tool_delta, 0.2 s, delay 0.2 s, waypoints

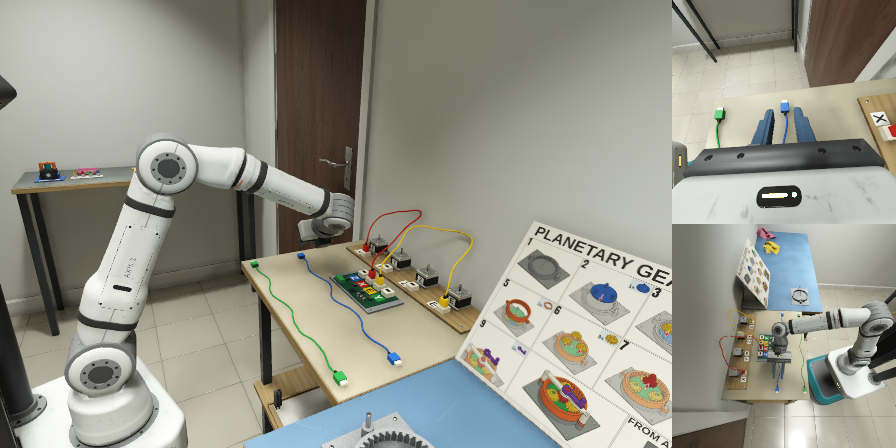R -61 418 994, -35 62 70, 90 0 44, 28. Camera 495, 1 35 94, 100 -4 0

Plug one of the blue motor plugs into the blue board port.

R500500509500500500500
